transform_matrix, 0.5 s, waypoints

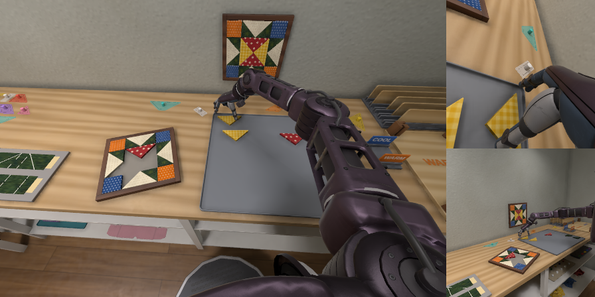R 656 -199 39, 0 0 -100, 73 68 0, 81, tips 12 -8 104, 20 85 106, 5 87 105, -8 34 55, -18 33 50. Base. Head -17 52. Camera 124 -25 519, 59 -18 -78, -29 -96 0
matrix: -0.678 0.735 0.003 0.656 0.735 0.678 0.001 -0.199 -0.001 0.003 -1.000 0.039; gripper: 0.081; thumb: 0.012 -0.008 0.104; index: 0.020 0.085 0.106; middle: 0.005 0.087 0.105; ring: -0.008 0.034 0.055; little: -0.018 0.033 0.050
base: 0.000 0.000 0.000
head: -0.299 0.900

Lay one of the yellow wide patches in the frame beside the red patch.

matrix: -0.678 0.735 -0.003 0.656 0.735 0.678 0.001 -0.199 0.002 -0.002 -1.000 0.019; thumb: 0.012 -0.005 0.105; middle: 0.005 0.084 0.105
